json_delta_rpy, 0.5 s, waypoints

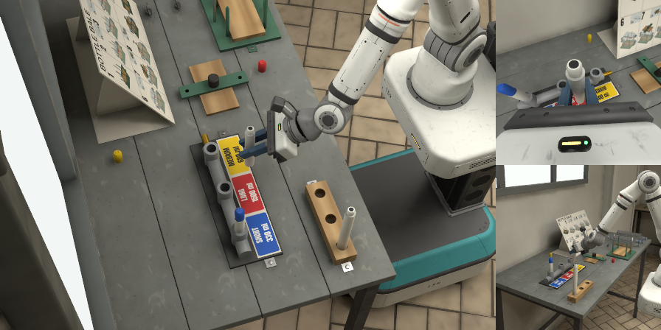R 600 79 149, 75 -27 -60, -34 -94 0, 21. Base. Camera 937 976 1617, -19 -49 -85, -94 34 1

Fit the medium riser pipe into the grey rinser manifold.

{"arm": {"position": {"x": 59.2, "y": -74.1, "z": 1.7}, "rotation": {"roll": -0.5, "pitch": 0.0, "yaw": -6.2}, "grip": 0.00}}
